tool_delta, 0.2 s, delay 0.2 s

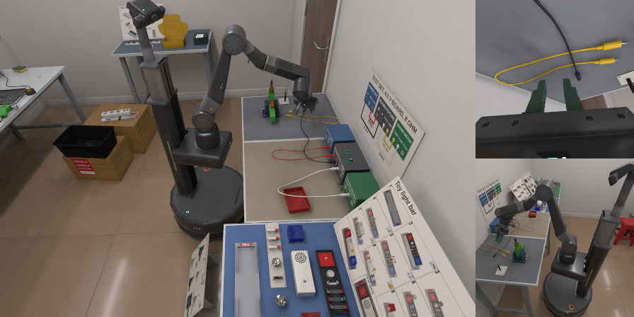R 333 824 1240, 33 83 46, -81 0 58, 26. Base. Camera 1699, -4 68 73, 100 6 0

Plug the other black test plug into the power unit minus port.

R453547535487499481500 B500500500
